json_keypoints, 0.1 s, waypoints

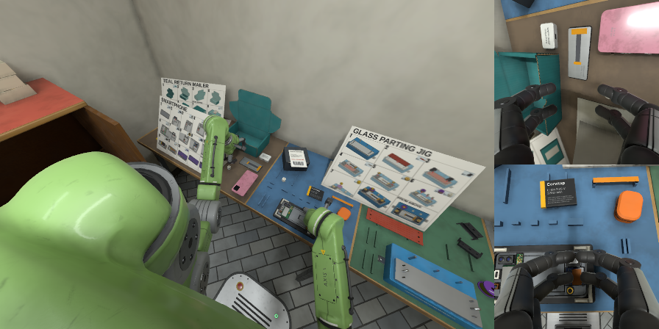R 469 -45 28, 48 0 -88, 1 -100 0, 0, tips 18 -9 129, 18 7 128, -18 12 131, -18 -13 131. L 554 403 98, 44 0 -90, -90 0 -44, 59, tips 18 37 138, 18 -37 138, -18 -38 138, -18 38 138. Base. Camera 97 43 691, 54 35 -76, 54 -84 0
{"right": {"points": [410.9, -45.6, 132.5, 468.9, -35.1, 27.5, 469.0, -55.2, 27.5], "thumb": [18.4, -9.2, 128.7], "index": [18.4, 6.9, 128.2], "middle": [-18.4, 12.4, 130.9], "ring": [-18.4, -12.7, 130.8]}, "left": {"points": [502.3, 402.7, 206.5, 519.1, 402.5, 81.4, 589.9, 402.7, 115.6], "thumb": [18.4, 37.2, 137.8], "index": [18.4, -37.5, 138.3], "middle": [-18.4, -38.1, 137.8], "ring": [-18.4, 37.5, 138.2]}, "base": [0.0, 0.0, 0.000]}

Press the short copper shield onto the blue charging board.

{"right": {"points": [412.2, -45.3, 130.6, 469.0, -34.8, 24.9, 469.1, -55.3, 24.9], "thumb": [18.4, -9.9, 130.4], "index": [18.4, 6.7, 128.1], "middle": [-18.4, 7.0, 128.0], "ring": [-18.4, -7.6, 128.2]}, "left": {"points": [502.1, 402.7, 206.1, 518.9, 402.5, 80.9, 589.8, 402.7, 115.2], "thumb": [18.4, 37.6, 137.4], "index": [18.4, -37.5, 137.7], "middle": [-18.4, -38.0, 137.9], "ring": [-18.4, 37.4, 138.3]}, "base": [-0.1, 0.4, 0.000]}
